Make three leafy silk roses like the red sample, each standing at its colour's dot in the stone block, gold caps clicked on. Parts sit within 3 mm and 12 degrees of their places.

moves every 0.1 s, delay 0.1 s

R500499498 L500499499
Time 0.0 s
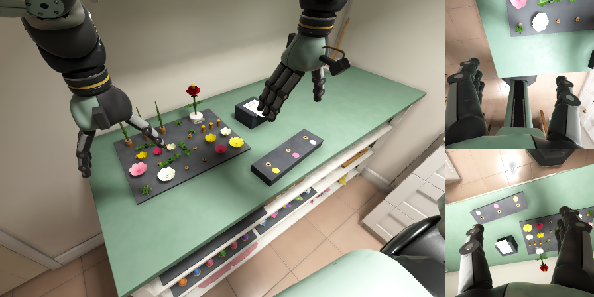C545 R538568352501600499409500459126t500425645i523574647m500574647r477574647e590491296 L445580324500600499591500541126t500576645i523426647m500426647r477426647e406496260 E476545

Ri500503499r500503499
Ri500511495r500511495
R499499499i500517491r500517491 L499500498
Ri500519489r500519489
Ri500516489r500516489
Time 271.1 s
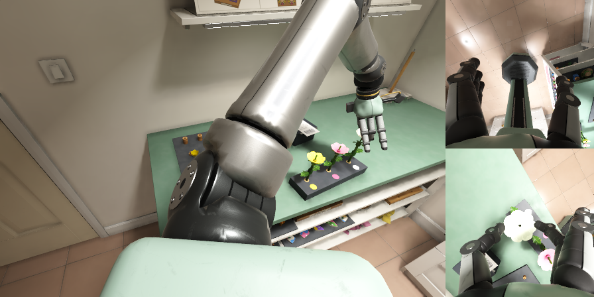C541 R622610395535594494484500401051t500465645i523593637m500533646r477593637e541513347 L388582228501600500507500600126t500576645i523426647m500426647r477426647e426497163 E414541

hold
R501501499
R501503499
R500504499
R500504499
R501504499
R501504499
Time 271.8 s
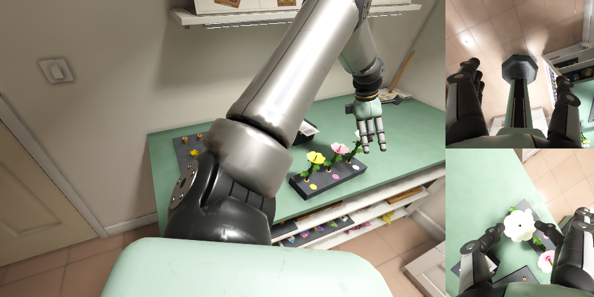C541 R622612395535594494484500401051t500465645i523593637m500533646r477593637e542514347 L388582228501600500507500600126t500576645i523426647m500426647r477426647e426497163 E414541

R501504499
R500504499
R500504499
R500505499
R501505499
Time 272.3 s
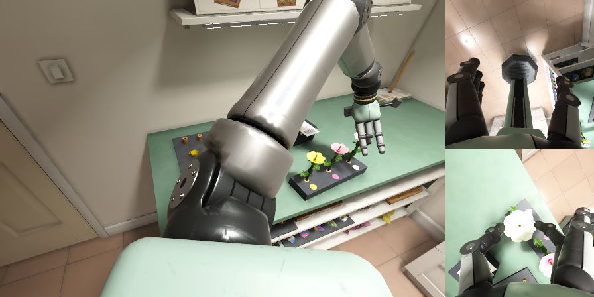C541 R622614395535594494484500401051t500465645i523593637m500533646r477593637e543515347 L388582228501600500507500600126t500576645i523426647m500426647r477426647e426497163 E414541

R501504499
R501503499
R500503499
hold
hold
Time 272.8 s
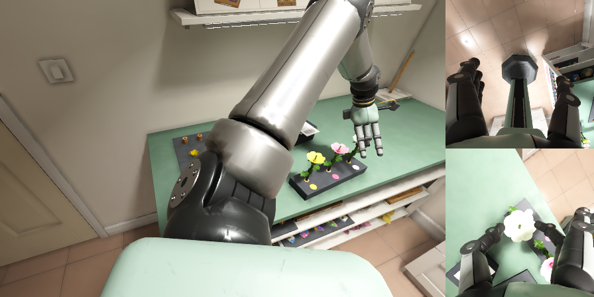C541 R622617395535594494484500401051t500465645i523593637m500533646r477593637e544516347 L388582228501600500507500600126t500576645i523426647m500426647r477426647e426497163 E414541

hold
Rt500502500m500496500
Rt500499500m500499500
Rm500501500
Rt500499500
Rt500499500m500501500
Rm500501500
Rt500496500m500504500
hold
Ri500503497r500503497
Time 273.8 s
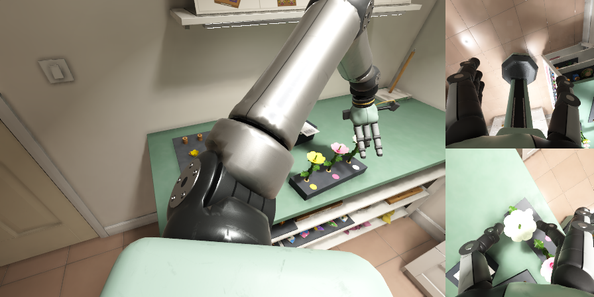C541 R622617395535594494484500401057t500462645i523593637m500537647r477593637e544516347 L388582228501600500507500600126t500576645i523426647m500426647r477426647e426497163 E414541

Ri500506495r500506495
Ri500507494r500507494
Ri500508493r500508493
Ri500507494r500507494
Rr500507494
Rr500504496
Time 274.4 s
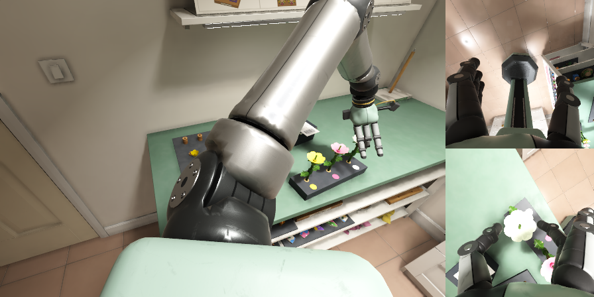C541 R622617395535594494484500401061t500460645i523598633m500538647r477599633e544516347 L388582228501600500507500600126t500576645i523426647m500426647r477426647e426497163 E414541

R501493499i500504496r500503497
R501483498
R491476501501503501500t500503500m500497500
R474476506501507503500t500505500i500503497m500495500
R458483510501512504500m500495500
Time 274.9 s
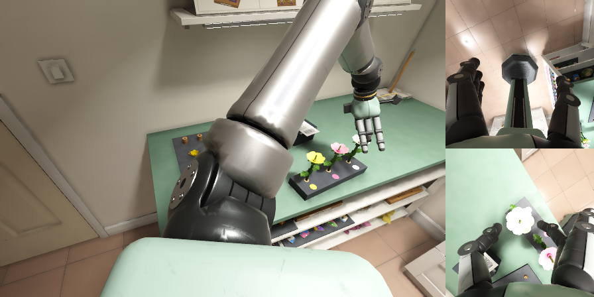C541 R619610395534594494481500402059t500461645i523599632m500537647r477602629e542513346 L388582228501600500507500600126t500576645i523426647m500426647r477426647e426497163 E414541

R448493513501516505500t500502500i500503497r500499501
R444501514501519506500t500505500i500501500m500493499r500495504
R444506514502521506500t500500501i500504497m500499500r500501500
R446510513502520506500t500501500
R446514512502518506500
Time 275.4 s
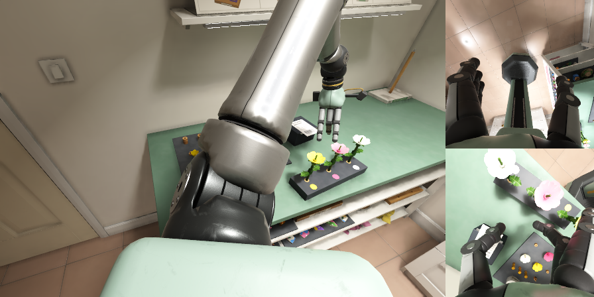C541 R590609402522597487450500413049t500465645i523601631m500531646r477601630e533507347 L388582228501600499507500600126t500576645i523426647m500426647r477426647e426497163 E414541

R447517513502513504500
R447520513501507502500
R446522513501503502500
R447522512500501501500
R447521512
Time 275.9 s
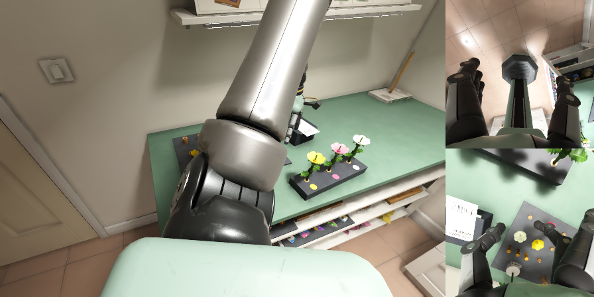C541 R561619410515598486436499423050t500465645i523602629m500532647r477603629e529508351 L388582228501600500507500600126t500576645i523426647m500426647r477426647e426497163 E414541

R447521513
R451521512
R458520510
R470519507
R486517503
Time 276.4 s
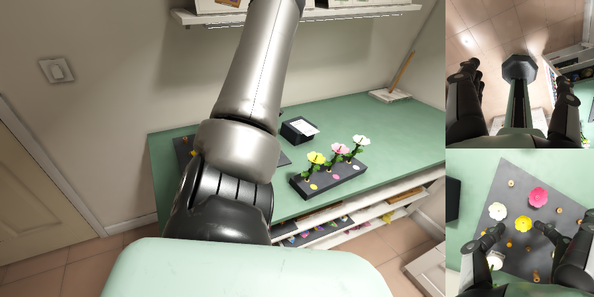C541 R535631416515598486436499423050t500465645i523602629m500532647r477603629e521515359 L388582228501600500507500600126t500576645i523426647m500426647r477426647e426497163 E414541

R496513500
R500506499501500501500
R500502499
hold
hold
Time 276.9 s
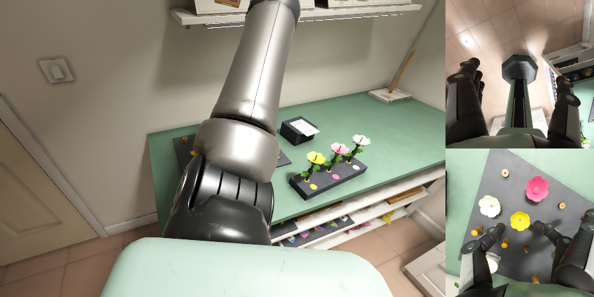C541 R532636417515598486436499423050t500465645i523602629m500532647r477603629e521518361 L388582228501600500507500600126t500576645i523426647m500426647r477426647e426497163 E414541

hold
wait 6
R500503499
R499508500499500500500
R499513500
R499516500
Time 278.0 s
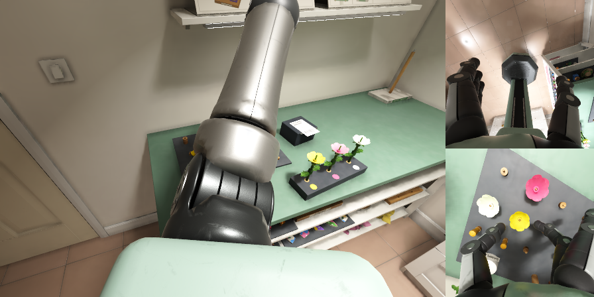C541 R532637417515598486436498423050t500465645i523602629m500532647r477603629e520520362 L388582228501600500507500600126t500576645i523426647m500426647r477426647e426497163 E414541

R500514499
R501511499
R501507499
R500503499t500502500m500498500
R501501499t500505500m500495500
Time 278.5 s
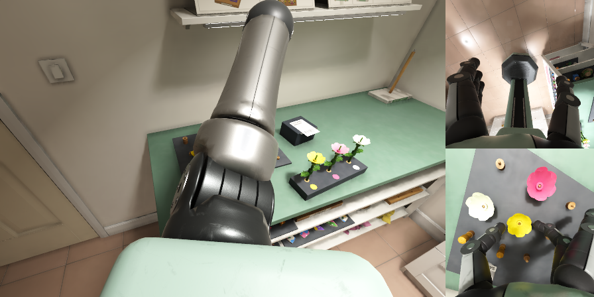C541 R532645417515598485436498423050t500465645i523602629m500532647r477603629e520525364 L388582228501600500507500600126t500576645i523426647m500426647r477426647e426497163 E414541

hold
Rt500505500m500495500
Rt500505500m500495500
Rt500501500m500497500
Rt500504499i500497503m500493498r500496504
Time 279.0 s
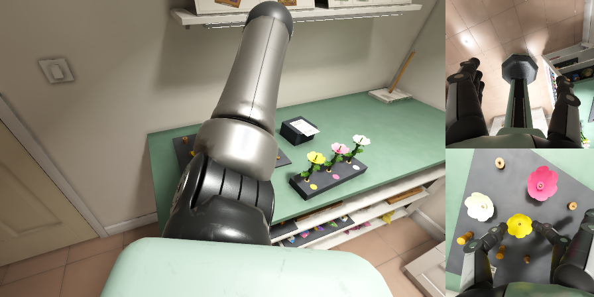C541 R532645417515598485436498423040t500470645i523602629m500528647r477603629e520525364 L388582228501600500507500600126t500576645i523426647m500426647r477426647e426497163 E414541

Ri500494505r500494505
Rt500505499i500494505m500492498r500494505
Ri500495504r500494505
Ri500494504r500494505
hold
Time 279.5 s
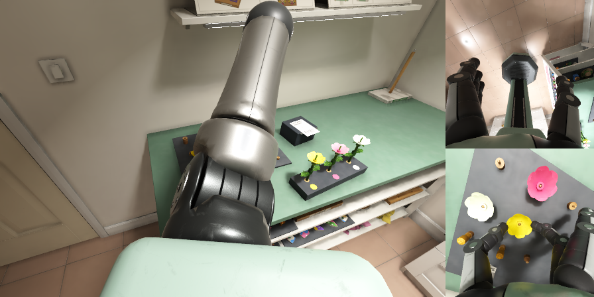C541 R532645417515598485436498423039t500470645i523596635m500527646r477596635e520525364 L388582228501600500507500600126t500576645i523426647m500426647r477426647e426497163 E414541

Ri500495503r500499501
R500498499i500495503
R500495499
R501490498
R502482498
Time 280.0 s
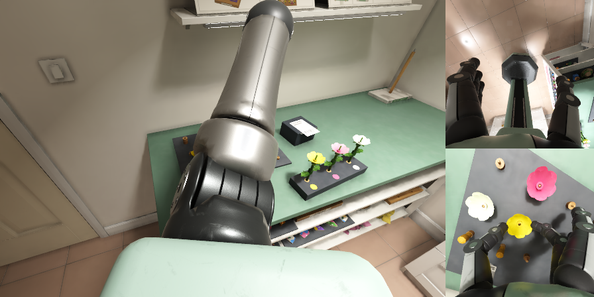C541 R531644417515598485436498423039t500470645i523588640m500527646r477594637e520525364 L388582228501600500507500600126t500576645i523426647m500426647r477426647e426497163 E414541

R504476496e504487493
R512470486500502500500
R521466476500503500500
R529464468500504500500
R533466463500505500500
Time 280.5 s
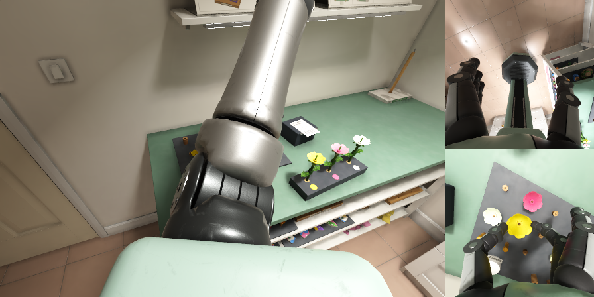C541 R538630410515598485434499425039t500470645i523588640m500527646r477594637e524514357 L388582228501600499507500600126t500576645i523426647m500426647r477426647e426497162 E414541

R535468461499506500500
R535469462499506500500
R527475470500505501500e506479475
R520481478500503500500e480478487
R516485482499502500500e457480500
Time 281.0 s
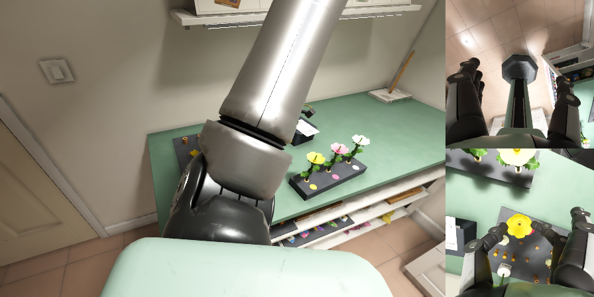C541 R554614392513598484427499431039t500470645i523588640m500527646r477594637e532498340 L388582228501600500507500600126t500576645i523426647m500426647r477426647e426498163 E414541

R517484481499502500500e454484503
R520483477500503500500e465489501
R526483471e474492500
R523490474e484497502
R517498481500501501500e491502505
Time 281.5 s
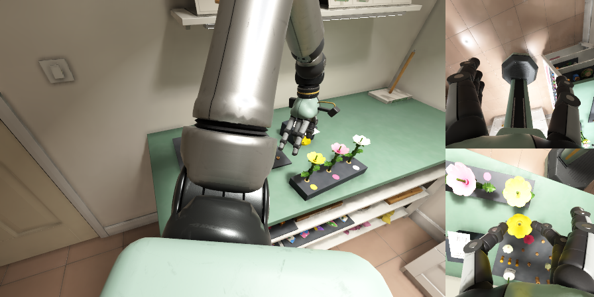C541 R565607380513598483425499434039t500470645i523588640m500527646r477594637e513491340 L388582228501600500507500600126t500576645i523426647m500426647r477426647e426498163 E414541

R510502489e495505506
R505502494e495504505
Re496502504
hold
R501499499
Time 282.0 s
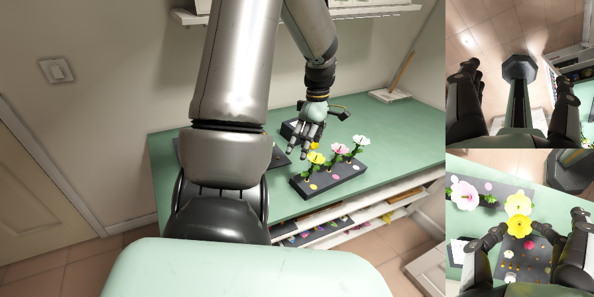C541 R568607376512598483424498435039t500470645i523588640m500527646r477594637e509492342 L388582228501600499507500600126t500576645i523426647m500426647r477426647e426497163 E414541

hold
hold
hold
hold
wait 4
R506501494501500499500e496502503
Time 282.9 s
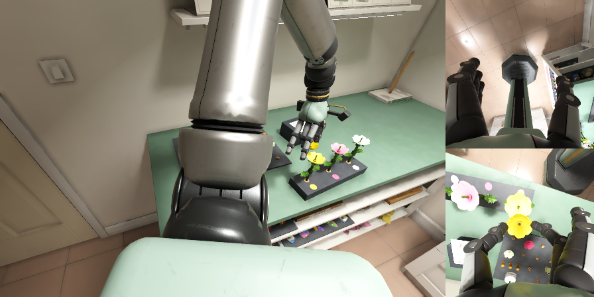C541 R568607376512598483424498435039t500470645i523588640m500527646r477594637e509492342 L388582228501600500507500600126t500576645i523426647m500426647r477426647e426497163 E414541

R510502488502500498500e492504506
R511502486e492504506
R509502489501500499500e495504505
R507501492501500499500e495503505
R504500495e495503505
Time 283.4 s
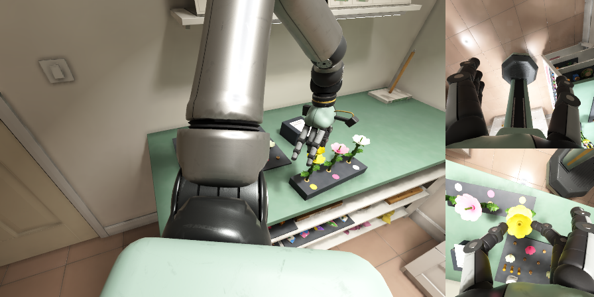C541 R572608371515598485424501435039t500470645i523588640m500527646r477594637e507493344 L388582228501600500507500600126t500576645i523426647m500426647r477426647e426497163 E414541

hold
R501500499
hold
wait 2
R501500499
R501501499
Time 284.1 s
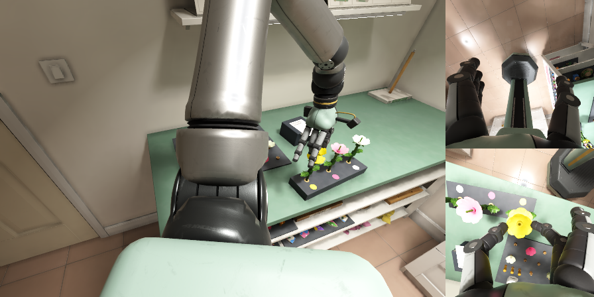C541 R573609371515598485424502435039t500470645i523588640m500527646r477594637e505494345 L388582228501600500507500600126t500576645i523426647m500426647r477426647e426497163 E414541

R501503499
R501505499
R501506499
R501505499
R501505499
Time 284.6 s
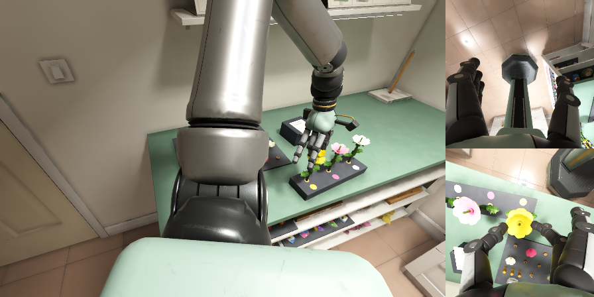C541 R573611371515598485424502435039t500470645i523588640m500527646r477594637e506495346 L388582228501600500507500600126t500576645i523426647m500426647r477426647e426497163 E414541

R500505499
hold
R501500499
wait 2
Rt500504499i500499501m500495499
Rt500501500i500499500m500498500
Rt500499500i500500499m500501500
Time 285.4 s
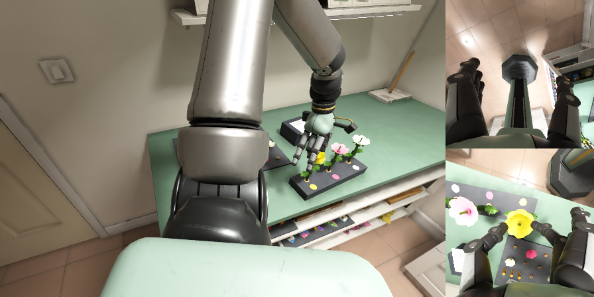C541 R573613371515598485424502435039t500470645i523588640m500527646r477594637e507496347 L388582228501600500507500600126t500576645i523426647m500426647r477426647e426497163 E414541

Ri500501499
Rt500499500m500501500
Rt500499500i500501500m500501500
R501500499t500496500m500503500
Rm500503500
Ri500504497m500503500r500503498
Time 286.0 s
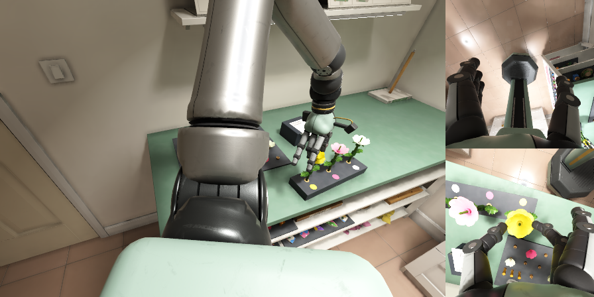C541 R573613371515598485424502435044t500468645i523588639m500529647r477594637e507496347 L388582228501600500507500600126t500576645i523426647m500426647r477426647e426497163 E414541

Rt500499500i500509494m500502500r500506495
Ri500510493r500505496
Ri500508494m500501500
Ri500506495r500504497
Rr500504496
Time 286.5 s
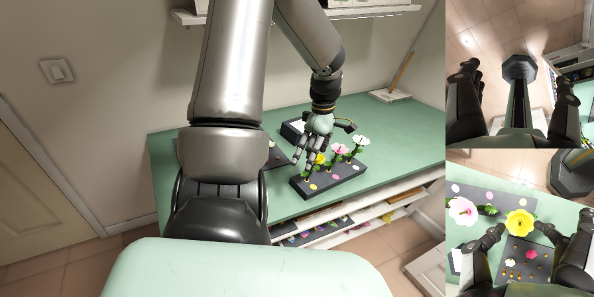C541 R573613371515598485424502435049t500465645i523598633m500532647r477598634e507496347 L388582228501600500507500600126t500576645i523426647m500426647r477426647e426497163 E414541

Ri500503498r500504496
R501497499
R500487500500499500500
R496480502500497500500
R482492513499492499500
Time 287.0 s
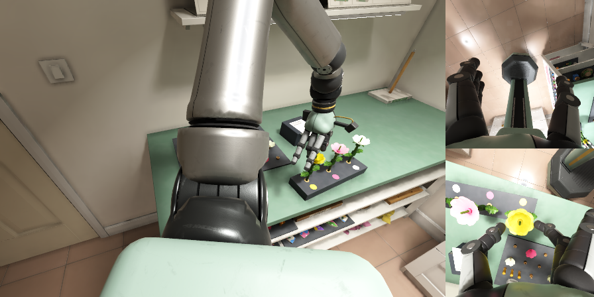C541 R573611371515598485424502435049t500465645i523603629m500533647r477598633e506495346 L388582228501600500507500600126t500576645i523426647m500426647r477426647e426497163 E414541

R468510526497485498500
R459524534496478497500
R458529535496473496500
R458531534496471495500
R459530532497472495500
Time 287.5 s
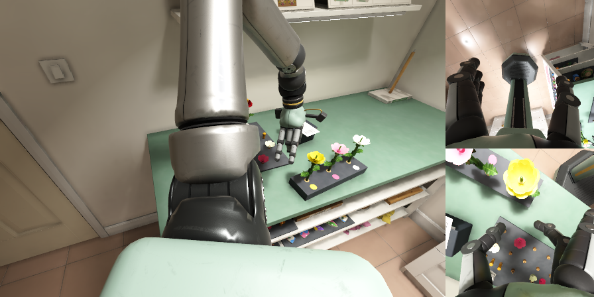C541 R556617384524596486449500414049t500465645i523602629m500533647r477598633e491500351 L388582228501600499507501600126t500576645i523426647m500426647r477426647e426497163 E414541

R463529529498478496500
R469527524499484497500
R481524515500491499500
R492519506500497500500
R498511501500499500500
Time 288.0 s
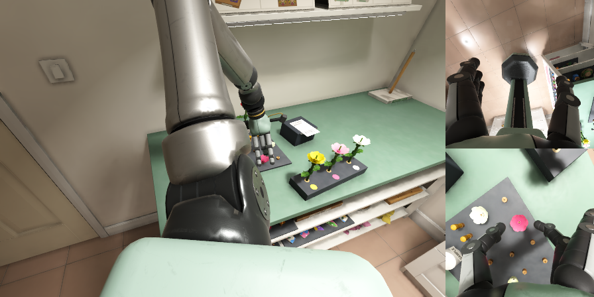C541 R539632398535593492483498401049t500465645i523602629m500533647r477598633e480510358 L389582228501600500507500600126t500576645i523426647m500426647r477426647e427497163 E414541

R501503500
hold
hold
hold
hold
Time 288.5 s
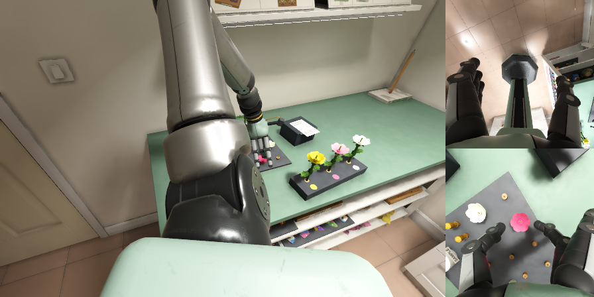C541 R538636399535593493484498401049t500465645i523602629m500533647r477598633e480512359 L388582228501600500507500600126t500576645i523426647m500426647r477426647e427497163 E414541

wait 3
R500504498
R500510498
R501515498
R501517499
R501516499501501500500e500513507
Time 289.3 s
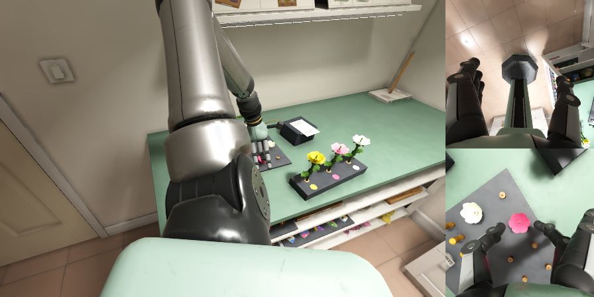C541 R538640399535593492484498401049t500465645i523602629m500533647r477598633e481515361 L388582228501600500507500600126t500576645i523426647m500426647r477426647e427497163 E414541

R500514499
R501509499
R501503499t500502500m500498500
R501500499t500505500m500495500
Rt500505500
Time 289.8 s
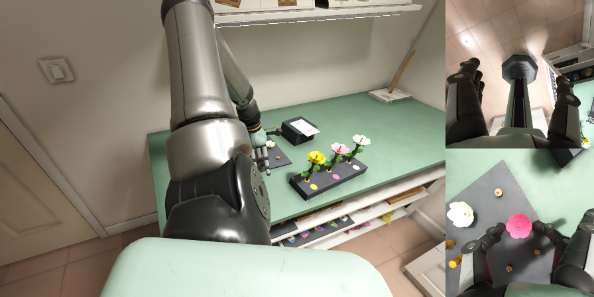C541 R538646399535593493483499401049t500466645i523602629m500532647r477598633e481519363 L388582228501600500507500600126t500576645i523426647m500426647r477426647e427497163 E414541

Rt500505500m500495500
Rt500506500m500495500
Rt500502499m500497499
Rt500504499i500498502m500493498r500502498
Ri500495504r500499501
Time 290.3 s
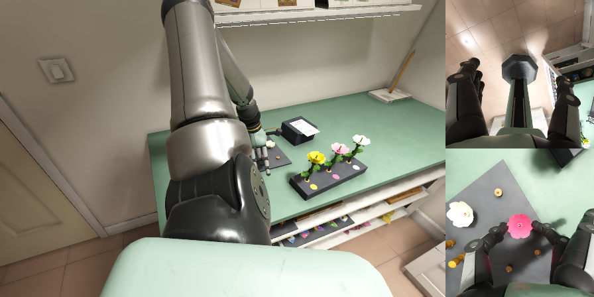C541 R538646399535593493483499401040t500471645i523602629m500528647r477598633e481519363 L388582228501600500507500600126t500576645i523426647m500426647r477426647e427497163 E414541

Rt500505499i500494505m500492498r500498502
Ri500495504r500498502
Ri500494504
Ri500495504m500493499r500498501
Ri500495503r500499501
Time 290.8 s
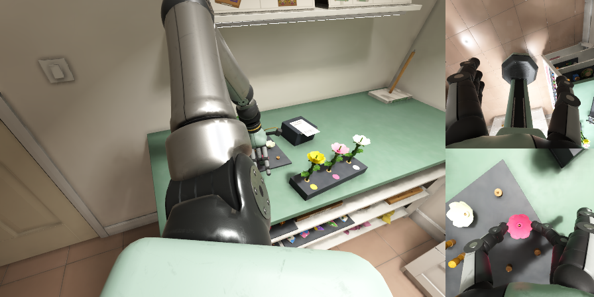C541 R538646399535593493483499401039t500471645i523594636m500527646r477594636e481519363 L388582228501600500507500600126t500576645i523426647m500426647r477426647e427497163 E414541

hold
R501495499
R501490499i500497502
R501481499
R504473498
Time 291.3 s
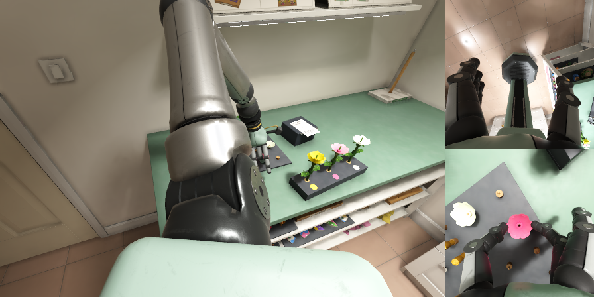C541 R538643398535593493483499401039t500471645i523589639m500527647r477593637e481518363 L388582228501600500507500600126t500576645i523426647m500426647r477426647e427497163 E414541

R515465495
R528459490
R537457488
R543456486
R545458486500499500500
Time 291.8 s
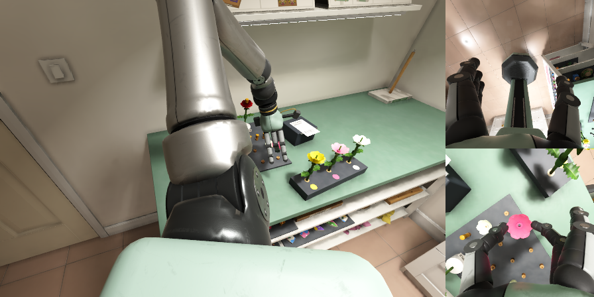C541 R551623395535593493483499401039t500471645i523587641m500527647r477593637e481508356 L389582228501600500507500600126t500576645i523426647m500426647r477426647e427497163 E414541

R546461486
R550467484e517496500
R553477483499500500500e523501504
R552490483e528505507
R547499485
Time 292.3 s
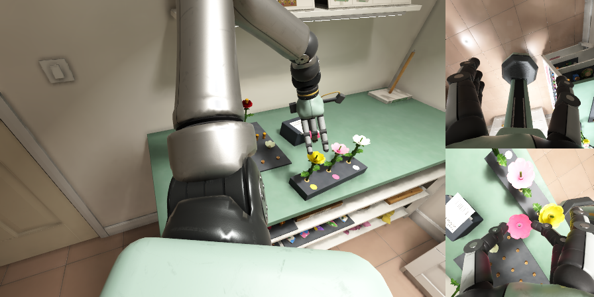C541 R577607387535594493484498401039t500471645i523587641m500527647r477593637e491503355 L388582228501600500507500600126t500576645i523426647m500426647r477426647e427497163 E414541

R535503489500500499500
R523504492
R511502495
R505500498
hold
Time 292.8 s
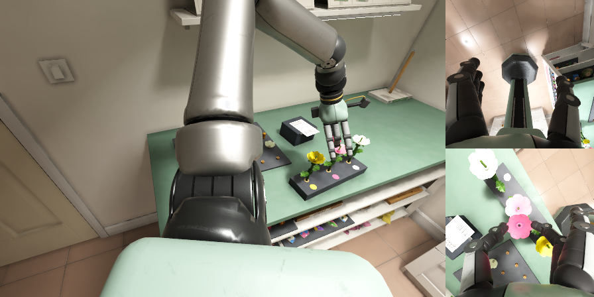C541 R590608383535593493484498401039t500471645i523587641m500527647r477593637e501506357 L388582228501600500507500600126t500576645i523426647m500426647r477426647e426497163 E414541

hold
hold
hold
hold
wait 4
R508501498
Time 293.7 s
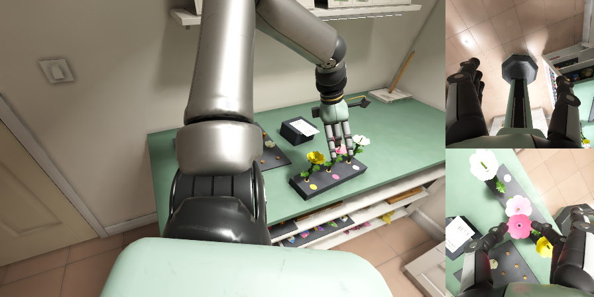C541 R590608383535593493484498401039t500471645i523587641m500527647r477593637e501507357 L388582228501600500507500600126t500576645i523426647m500426647r477426647e426497163 E414541

R515502497498500501500
R517503497
R515503497498500500500
R510501497
R505500498
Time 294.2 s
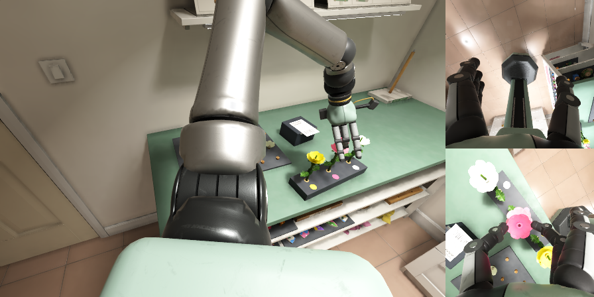C541 R596610382535593490484495401039t500471645i523587641m500527647r477593637e507509358 L388582228501600500507500600126t500576645i523426647m500426647r477426647e426497163 E414541

R503499499
hold
hold
hold
R500501499
R500502498
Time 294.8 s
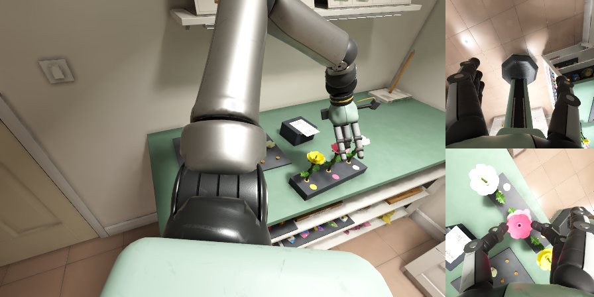C541 R598610382535593490484495401039t500471645i523587641m500527647r477593637e508510359 L388582228501600500507500600126t500576645i523426647m500426647r477426647e426497163 E414541

R501503498
R501504499
R501505499
R501506499
R501506499
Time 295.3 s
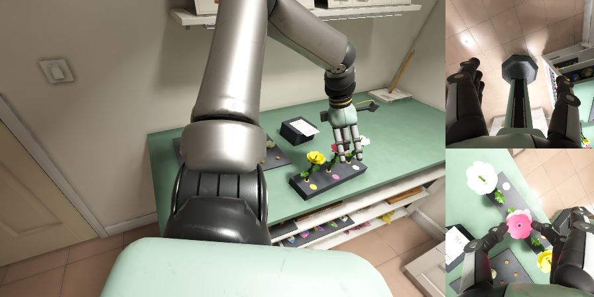C541 R597612382535593490484495401039t500471645i523587641m500527647r477593637e508511359 L388582228501600500507500600126t500576645i523426647m500426647r477426647e426497163 E414541

R500505499
R500503499
hold
R501500499
hold
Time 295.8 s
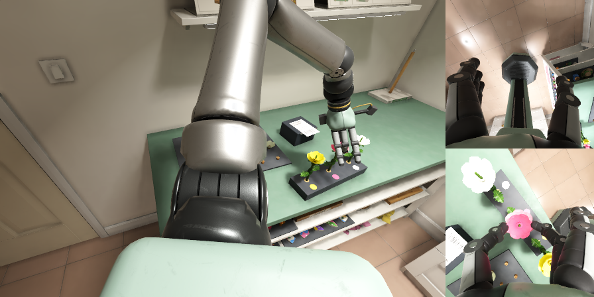C541 R597614382535593490484495401039t500471645i523587641m500527647r477593637e509512360 L388582228501600500507500600126t500576645i523426647m500426647r477426647e426497163 E414541

hold
hold
Rt500502499m500496499
Rt500500499m500499500
Rt500499500m500501500
hold
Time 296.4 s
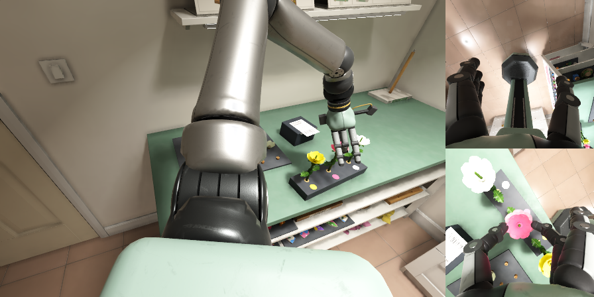C541 R597615382535593490484495401040t500470645i523587641m500528647r477593637e509512360 L388582228501600500507500600126t500576645i523426647m500426647r477426647e426497163 E414541

Rt500499500m500501500
Rt500499500m500501500
Rt500496500m500504500
hold
Ri500506496r500504497
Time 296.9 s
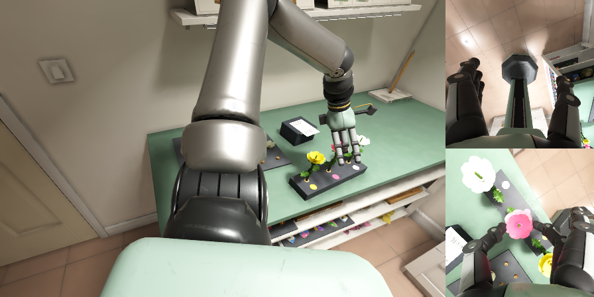C541 R597615382535593490484495401044t500468645i523587641m500530647r477593637e509512360 L388582228501600500507500600126t500576645i523426647m500426647r477426647e426497163 E414541

Ri500511493r500506496
Ri500512491
Ri500509493r500504496
Ri500506495r500504496
hold
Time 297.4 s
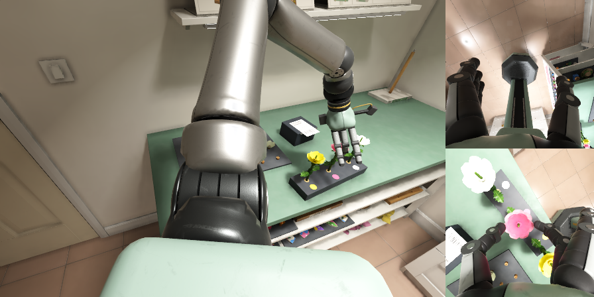C541 R597615382535593490484495401049t500466645i523599632m500533647r477597634e509512360 L388582228501600500507500600126t500576645i523426647m500426647r477426647e426497163 E414541

Rr500507494
Ri500501499
hold
Rr500502498
hold
